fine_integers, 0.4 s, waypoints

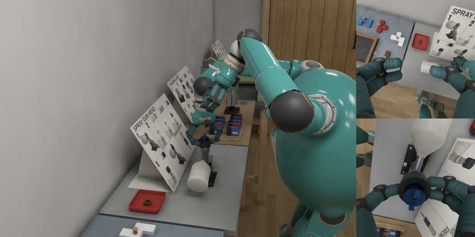R 397 140 159, 1 0 -100, 88 47 1, 39, tips 0 -31 131, 12 25 130, -12 25 130. L 335 335 388, 54 17 -82, 32 -95 1, 42, tips 0 31 129, 12 -29 130, -12 -29 130. Base. Camera 51 1270 739, 34 -86 -37, -94 -35 -5
39679,14038,15916,16129,26875,71,3886,0,-3079,13072,1151,2505,12981,-1151,2528,13001,33488,33515,38782,-28810,-4740,-9012,4211,0,3062,12943,1152,-2866,13023,-1152,-2852,13010,0,0,0

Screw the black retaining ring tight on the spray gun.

39792,13795,15802,25892,17594,48,2403,0,-1027,12031,1151,866,12325,-1152,889,12345,33533,33544,38794,-28810,-4745,-9013,4205,0,3113,12951,1152,-2816,13009,-1152,-2803,12997,-18,4,1
